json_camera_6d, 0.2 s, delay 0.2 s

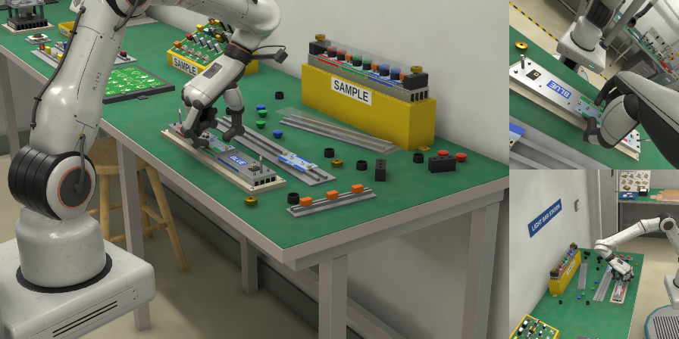R -86 -52 1801, 4 91 42, -85 25 -46, 19, tips 24 38 154, 24 94 156, 9 63 94, -14 59 84, -31 57 76. Base. Camera 688, -3 -92 -39
{"arm": {"position": [-0.086, -0.052, 1.801], "rotation": [0.523, 0.337, -0.783, -0.851, 0.250, -0.461], "gripper": 0.019, "thumb": [0.024, 0.038, 0.154], "index": [0.024, 0.094, 0.156], "middle": [0.009, 0.063, 0.094], "ring": [-0.014, 0.059, 0.084], "little": [-0.031, 0.057, 0.076]}, "base": [0.000, 0.000, 0.000]}

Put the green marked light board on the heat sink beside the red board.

{"arm": {"position": [-0.086, -0.051, 1.801], "rotation": [0.524, 0.336, -0.783, -0.851, 0.251, -0.461], "gripper": 0.024, "thumb": [0.023, 0.035, 0.154], "index": [0.023, 0.098, 0.156], "middle": [0.009, 0.062, 0.094], "ring": [-0.015, 0.060, 0.083], "little": [-0.030, 0.057, 0.076]}, "base": [0.000, 0.000, 0.000]}
